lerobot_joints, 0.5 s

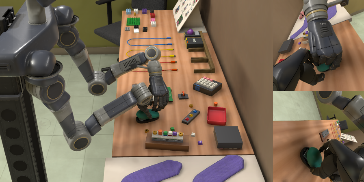R joints -47 24 21 88 29 -84 -92, 427 121 38, 40 19 -90, -38 92 2, 31, tips 17 15 125, 16 77 126, 7 45 63, -10 42 56, -22 42 51. L joints 20 28 -17 89 44 -107 -54, 453 153 52, -15 1 -99, -37 93 7, 30, tips 15 -24 124, 20 -68 127, 4 -71 126, -12 -70 122, -27 -72 109. Torso joints 548. Base. Camera 401 -1336 1062, -1 85 -53, 100 0 -2
{"right_j1.pos": -46.7, "right_j2.pos": 24.2, "right_j3.pos": 20.9, "right_j4.pos": 87.5, "right_j5.pos": 28.7, "right_j6.pos": -84.0, "right_j7.pos": -92.0, "right_grip.pos": 32, "right_thumb_x.pos": 17.3, "right_thumb_y.pos": 15.2, "right_thumb_z.pos": 124.6, "right_index_x.pos": 15.8, "right_index_y.pos": 77.4, "right_index_z.pos": 125.6, "right_middle_x.pos": 6.6, "right_middle_y.pos": 44.6, "right_middle_z.pos": 62.5, "right_ring_x.pos": -10.5, "right_ring_y.pos": 41.9, "right_ring_z.pos": 56.2, "right_little_x.pos": -22.0, "right_little_y.pos": 41.8, "right_little_z.pos": 50.9, "left_j1.pos": 20.1, "left_j2.pos": 27.8, "left_j3.pos": -16.8, "left_j4.pos": 89.4, "left_j5.pos": 43.8, "left_j6.pos": -106.6, "left_j7.pos": -53.8, "left_grip.pos": 31, "left_thumb_x.pos": 15.1, "left_thumb_y.pos": -24.5, "left_thumb_z.pos": 124.5, "left_index_x.pos": 20.0, "left_index_y.pos": -67.9, "left_index_z.pos": 126.7, "left_middle_x.pos": 3.5, "left_middle_y.pos": -71.2, "left_middle_z.pos": 126.3, "left_ring_x.pos": -12.4, "left_ring_y.pos": -70.0, "left_ring_z.pos": 121.7, "left_little_x.pos": -27.3, "left_little_y.pos": -72.3, "left_little_z.pos": 109.1, "t1.pos": 548.5, "forward.pos": 0.0, "left.pos": 0.0, "turn_left.pos": 0.0}

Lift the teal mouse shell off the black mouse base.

{"right_j1.pos": -48.5, "right_j2.pos": 19.9, "right_j3.pos": 20.0, "right_j4.pos": 99.3, "right_j5.pos": 28.1, "right_j6.pos": -86.3, "right_j7.pos": -87.3, "right_grip.pos": 16, "right_thumb_x.pos": 17.2, "right_thumb_y.pos": 45.8, "right_thumb_z.pos": 117.3, "right_index_x.pos": 18.7, "right_index_y.pos": 47.8, "right_index_z.pos": 117.3, "right_middle_x.pos": 6.6, "right_middle_y.pos": 44.6, "right_middle_z.pos": 62.4, "right_ring_x.pos": -10.1, "right_ring_y.pos": 41.8, "right_ring_z.pos": 56.2, "right_little_x.pos": -21.4, "right_little_y.pos": 41.4, "right_little_z.pos": 51.1, "left_j1.pos": 18.5, "left_j2.pos": 34.6, "left_j3.pos": -15.8, "left_j4.pos": 90.9, "left_j5.pos": 46.0, "left_j6.pos": -113.0, "left_j7.pos": -47.6, "left_grip.pos": 34, "left_thumb_x.pos": 15.1, "left_thumb_y.pos": -25.3, "left_thumb_z.pos": 124.0, "left_index_x.pos": 21.1, "left_index_y.pos": -72.5, "left_index_z.pos": 126.2, "left_middle_x.pos": 3.9, "left_middle_y.pos": -69.5, "left_middle_z.pos": 125.6, "left_ring_x.pos": -12.5, "left_ring_y.pos": -69.9, "left_ring_z.pos": 121.7, "left_little_x.pos": -27.2, "left_little_y.pos": -72.2, "left_little_z.pos": 109.1, "t1.pos": 549.1, "forward.pos": 0.0, "left.pos": 0.1, "turn_left.pos": 0.0}
